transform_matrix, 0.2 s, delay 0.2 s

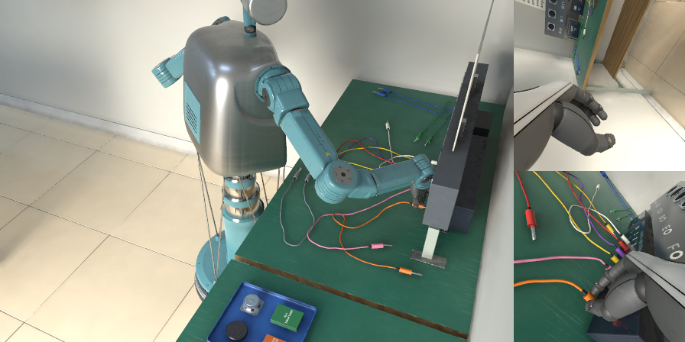R 449 -451 46, 0 -10 -100, 76 64 -6, 7, tips 16 34 125, 20 56 126, 4 57 124. L 203 574 109, 37 38 -85, -73 68 -1, 25, tips 15 -27 124, 21 -66 125, 4 -67 125. Base. Camera -434 -1344 1114, 28 74 -62, 92 -38 -4
right matrix: -0.647 0.763 0.004 0.449 0.759 0.644 -0.099 -0.451 -0.079 -0.061 -0.995 0.046; gripper: 0.007; thumb: 0.016 0.034 0.125; index: 0.020 0.056 0.126; middle: 0.004 0.057 0.124
left matrix: -0.574 -0.732 0.366 0.203 -0.623 0.681 0.385 0.574 -0.531 -0.008 -0.847 0.109; gripper: 0.025; thumb: 0.015 -0.027 0.124; index: 0.021 -0.066 0.125; middle: 0.004 -0.067 0.125
base: 0.000 0.000 0.000

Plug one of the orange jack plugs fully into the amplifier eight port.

right matrix: -0.662 0.734 -0.154 0.453 0.744 0.617 -0.257 -0.452 -0.093 -0.285 -0.954 0.047; gripper: 0.000; thumb: 0.019 0.057 0.116; index: 0.020 0.040 0.119; middle: 0.004 0.050 0.121
left matrix: -0.576 -0.731 0.366 0.203 -0.623 0.682 0.383 0.574 -0.530 -0.007 -0.848 0.109; gripper: 0.024; index: 0.021 -0.067 0.125
